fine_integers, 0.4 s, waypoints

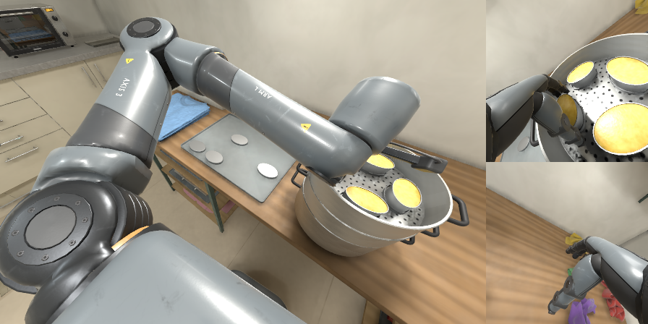R 400 -442 309, 1 0 -100, 90 -43 1, 96, tips 17 -13 122, 29 106 123, 6 107 125, -18 107 121. L 456 -43 196, 2 -2 -100, -100 10 -2, 90, tips 17 6 124, 28 -100 125, 6 -100 125, -13 -40 66. Base. Camera 118 38 502, 57 32 -76, 49 -87 0
39962,-44180,30868,26506,16775,52,9600,1686,-1272,12193,2906,10598,12349,560,10701,12461,-1797,10680,12108,45641,-4317,19581,-21102,23251,-472,8988,1695,649,12371,2842,-9973,12500,560,-10005,12475,-1311,-4020,6604,0,0,0

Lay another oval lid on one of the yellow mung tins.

39990,-44250,30787,26506,16774,51,9600,1682,-1267,12194,2905,10594,12350,560,10697,12462,-1797,10677,12109,45641,-4317,22581,-21100,23252,-472,8917,1711,642,12375,2867,-9876,12495,560,-10028,12474,-1322,-4033,6661,-5,0,7
